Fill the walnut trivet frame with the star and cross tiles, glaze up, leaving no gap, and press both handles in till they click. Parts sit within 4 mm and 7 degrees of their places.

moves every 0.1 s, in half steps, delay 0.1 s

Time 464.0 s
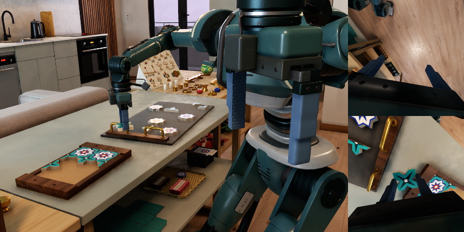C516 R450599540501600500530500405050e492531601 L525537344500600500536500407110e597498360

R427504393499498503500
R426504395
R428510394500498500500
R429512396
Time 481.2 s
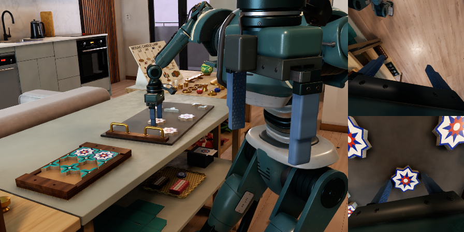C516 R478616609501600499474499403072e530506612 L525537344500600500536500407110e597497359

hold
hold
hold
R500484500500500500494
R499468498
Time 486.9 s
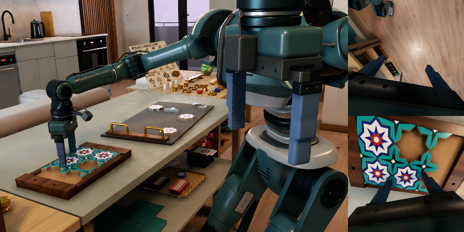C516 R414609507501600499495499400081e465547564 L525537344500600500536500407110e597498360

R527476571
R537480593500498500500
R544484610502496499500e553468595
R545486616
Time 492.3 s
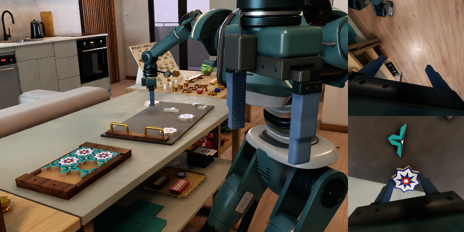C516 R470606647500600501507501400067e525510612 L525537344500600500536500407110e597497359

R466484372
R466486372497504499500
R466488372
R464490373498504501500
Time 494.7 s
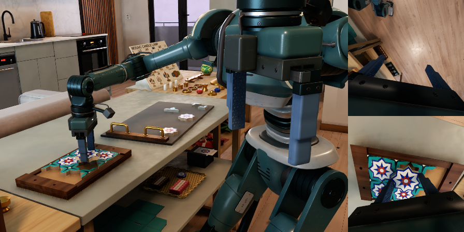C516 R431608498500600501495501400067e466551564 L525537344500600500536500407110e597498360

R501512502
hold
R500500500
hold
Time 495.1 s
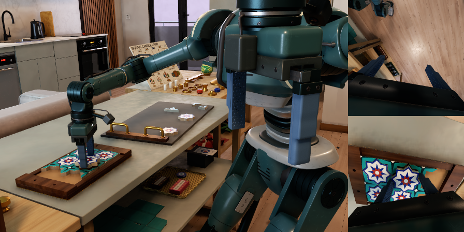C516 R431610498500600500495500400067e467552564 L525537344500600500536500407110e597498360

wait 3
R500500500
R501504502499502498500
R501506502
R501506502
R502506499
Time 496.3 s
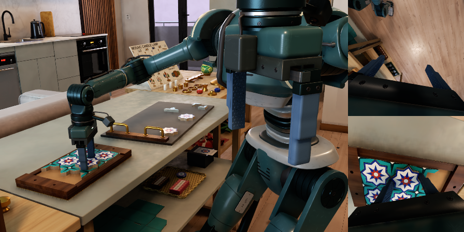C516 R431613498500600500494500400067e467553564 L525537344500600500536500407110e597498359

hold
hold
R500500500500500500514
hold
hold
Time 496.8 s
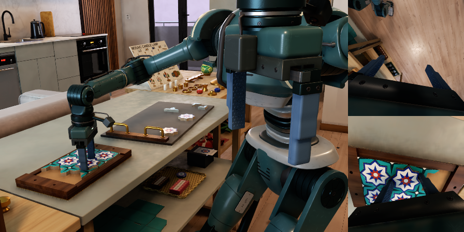C516 R431613498500600500494500400076e467553564 L525537344500600500536500407110e597498360

hold
hold
hold
R500484500
R502470503500500500460
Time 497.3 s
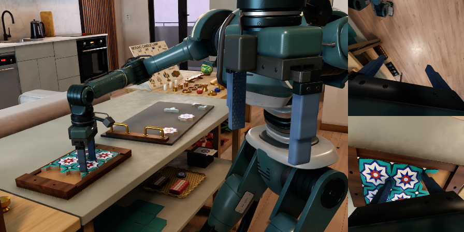C516 R431612498500600500494500400081e467552564 L525537344500600500536500407110e597498360

R512466521500500500460
R524470544502502499460e514478546
R539474570500504500460e528472572
R551478591500506500460
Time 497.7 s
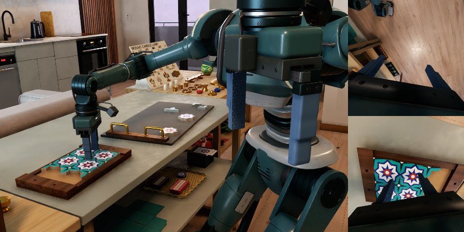C516 R436605507500600500493500400054e470548574 L525537344500600500536500407110e597498359

R558484606499506498468
R561488611499506498500
R563490614500506500500
R565492613502506499500
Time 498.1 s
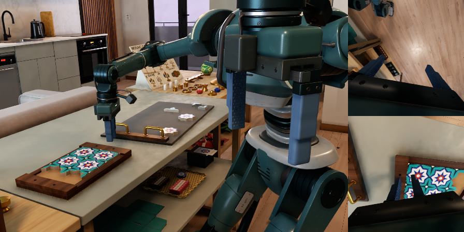C516 R449602530500600500488500401022e486538596 L525537344500600500536500407110e597498360

R565494613501506497500
R563496614501506497500
R563498614500506500500
R563500614500506500500
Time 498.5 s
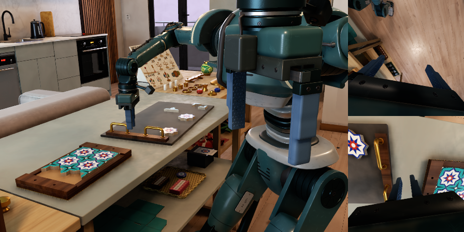C516 R462601555500600500484500401022e507519609 L525537344500600500536500407110e597498360

R564500616502506499500e601414515
R564500616502506499500
R563500614500506500500
R563500614500506500500
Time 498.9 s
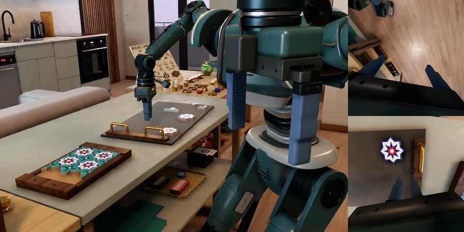C516 R476601580500600500479500402022e528501610 L525537344500600500536500407110e597498360

R563500614500506500500
R563500614502506499500e567466485
R563502614502506499500e562484488
R563502614500506500500
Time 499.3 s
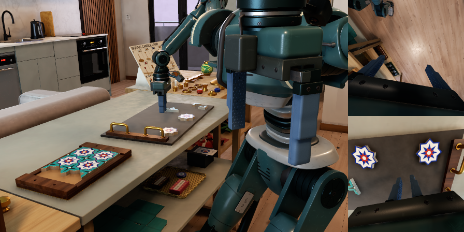C516 R489602605500600500475500403022e543493607 L525537344500600500536500407110e597498360

R563502614500506500500
R563504614502506499500
R565504613502506499500
R565506613500506500500
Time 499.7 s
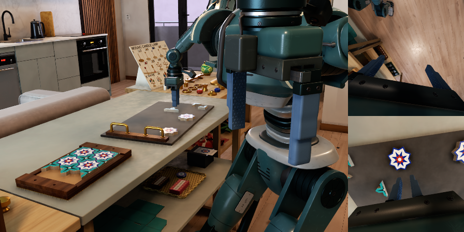C516 R503602630500600500470500405022e552496606 L525537344500600500536500407110e597498360

R563506614500506500500
R562508612501506497500
R562510608502506499500
R559510605502504499500
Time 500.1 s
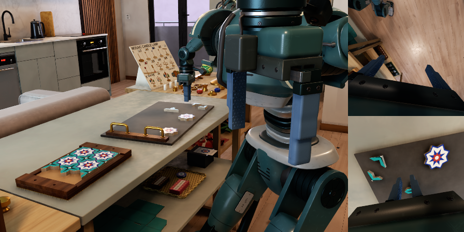C516 R516604654500600500465499406022e557506608 L525537344500600500536500407110e597498359

R553510595502504499500
R543512580500504500500
R532516560502504499500
R522520545
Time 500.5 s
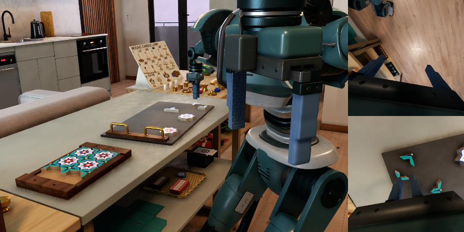C516 R526607672499600499462499407022e554518611 L525537344500600500536500407110e597498359

R512520526502502499500
R503520508
R500512500
R500504500
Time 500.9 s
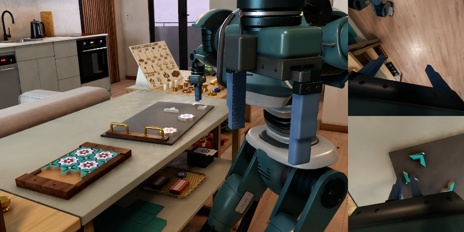C516 R527611675500600500462500408022e551523612 L525537344500600500536500407110e597498359

hold
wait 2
R500508500
R500516500
R499522498
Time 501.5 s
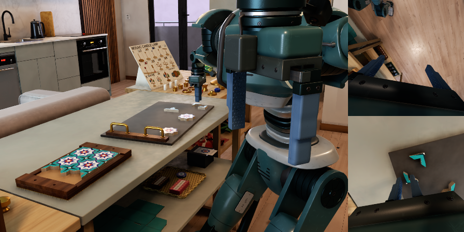C516 R527612675500600500461500408022e551524612 L525537344500600500536500407110e597498359

R500520500
R500512500
R500504500
hold
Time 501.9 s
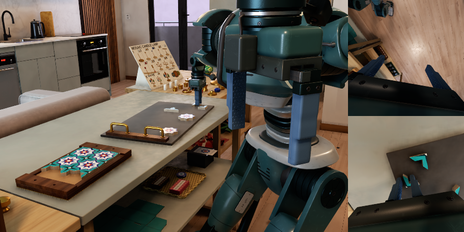C516 R527615675500600500462500408022e550526612 L525537344500600500536500407110e597498360

R500500500500500500485
hold
hold
hold
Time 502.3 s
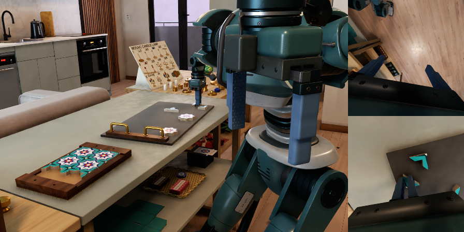C516 R527615675500600500462500408010e550526612 L525537344500600500536500407110e597498360

hold
hold
R500484500
R498470497500498500500
R489466483500494500500
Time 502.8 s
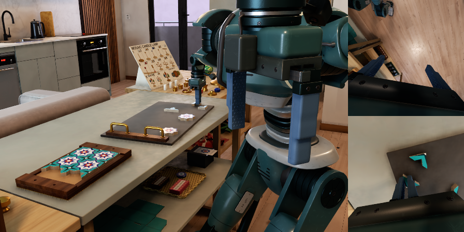C516 R527612675500600500462500407009e551524612 L525537344500600500536500407110e597498360

R474470464500490500500
R456474440500486500500
R442478419500482500500
R430482405498478501500e501438490
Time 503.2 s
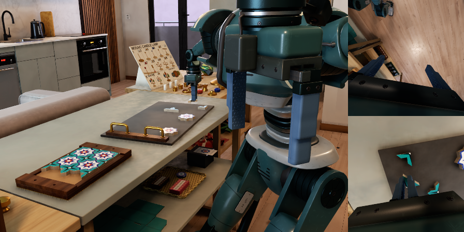C516 R518606662500600501472501404009e555512610 L525537344500600500536500407110e597498360

R426484398498476501500e490444492
R423486395500474500500e486454493
R422488393500474500500
R422490393498476501500
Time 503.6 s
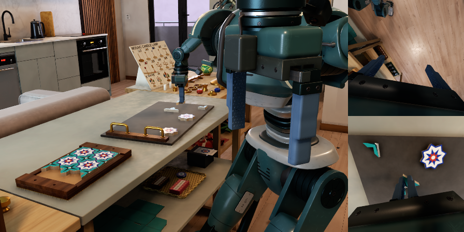C516 R502603640500600501490501400009e552501608 L525537344500600500536500407110e597498360

R423490395497476499500
R423492395497476499500
R423494395498476501500
R423494395498476501500
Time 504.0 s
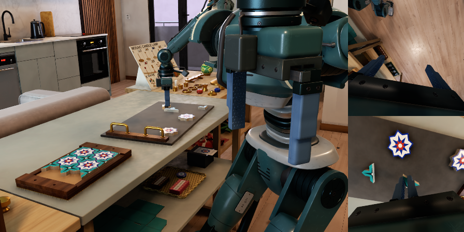C516 R486601617500600500508500400009e543498609 L525537344500600500536500407110e597498360

R423494395500474500500e448518512
R423494395500474500500e441528512
R422494393498476501500e436538511
R423496395498476501500
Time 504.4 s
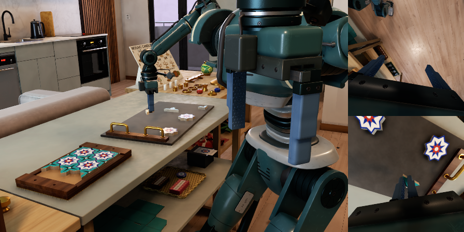C516 R470600593500600500527500404009e530504611 L525537344500600500536500407110e597498360

R423496395500476500500
R425498394500476500500
R423498395500476500500
R423498395498476501500
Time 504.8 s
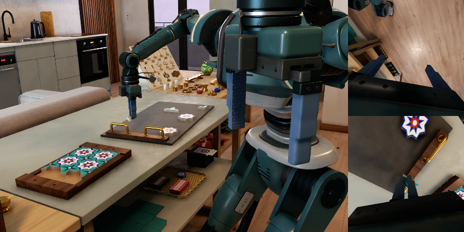C516 R454599570500600500544500410009e511517610 L525537344500600500536500407110e597498360

R423498395498476501500
R423500395500474500500
R422500393501474502500e402566438
R422502393501476502500
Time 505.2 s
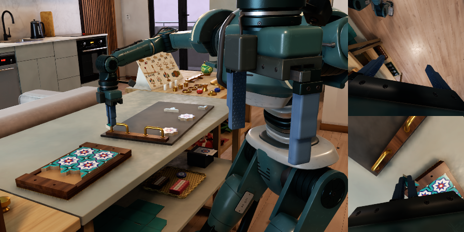C516 R437599547500600500560500420009e490533600 L525537344500600500536500407110e597498360

R423502395500476500500
R425506394498476501500
R425506394499476503500
R425506394501476502500
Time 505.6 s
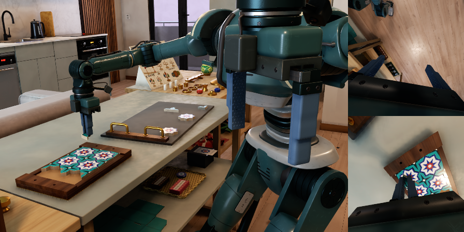C516 R421600524500600500573500432009e472542579 L525537344500600500536500407110e597497359

R425508396500476500500
R426512398498476501500e448502381
R429516403499476503500
R437516415499480503500
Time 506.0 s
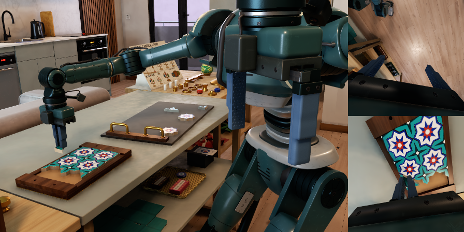C516 R405602501501600500585499447009e460544553 L525537344500600500536500407110e597498360

R447518430501482502500
R460522450499486503500
R474528467499490503500
R484528487
